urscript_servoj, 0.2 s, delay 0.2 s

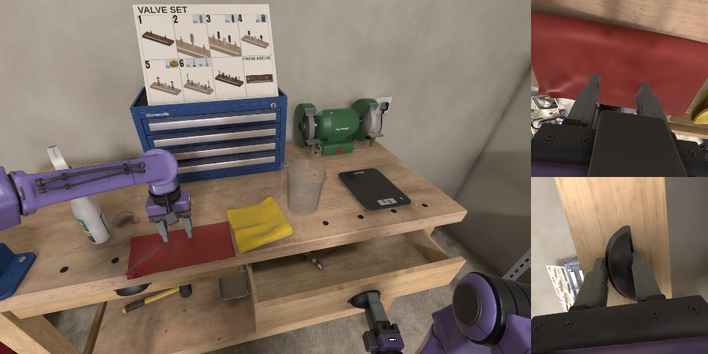R joints 91 6 5 100 -151 -127 129, 541 -206 770, 98 18 6, 6 2 -100, 33. L joints 128 50 42 92 -40 -88 79, 544 325 936, 0 0 -100, 41 -91 -1, 50. Torso joints 703. Base. Head 10 35. Camera 141 15 1436, 81 14 -57, 18 -98 0
servoj([1.5844, 0.0984, 0.0801, 1.7517, -2.6408, -2.2150, 2.2444]) # right
rq_move(165) # right
servoj([2.2400, 0.8711, 0.7386, 1.6016, -0.7046, -1.5415, 1.3718]) # left
rq_move(120) # left
set_torso([0.703])
set_base([0.000, 0.000, 0.0000])
set_head([0.1762, 0.6094])

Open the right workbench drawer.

servoj([1.5680, 0.1482, 0.1041, 1.7708, -2.6418, -2.3056, 2.2704]) # right
rq_move(192) # right
servoj([2.2468, 0.8804, 0.7357, 1.6147, -0.7120, -1.5388, 1.3755]) # left
set_torso([0.704])
set_base([0.000, 0.000, 0.0002])
